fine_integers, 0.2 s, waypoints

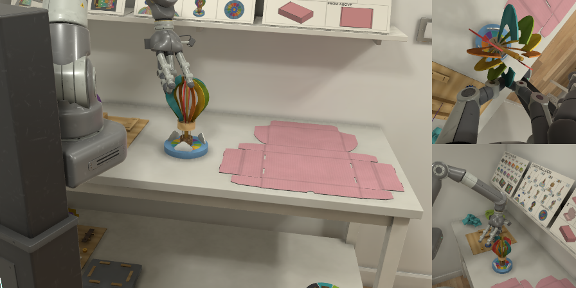R 538 75 227, -15 -19 -97, -56 -79 25, 0, tips 0 -8 174, 30 124 156, 0 11 177, -30 126 156. Base. Camera -609 -752 666, 80 45 -41, 51 -86 5
53848,7487,22683,27723,-8761,-1322,0,0,-805,17385,3035,12448,15637,0,1149,17652,-3034,12596,15575,0,0,0

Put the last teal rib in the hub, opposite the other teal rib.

53779,7558,22254,27584,-8842,-403,0,0,463,16749,3034,12416,15659,0,-249,17065,-3034,12567,15602,-6,0,1
